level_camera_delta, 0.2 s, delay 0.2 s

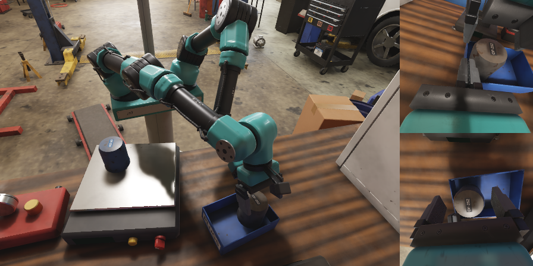R 175 497 302, 20 91 -37, -89 0 -46, 94. L 191 540 373, 41 30 -86, -90 0 -43, 2. Camera 1431, 2 66 75, 100 -3 0

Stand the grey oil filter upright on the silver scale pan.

R500531499500500500500 L499502500500500500498
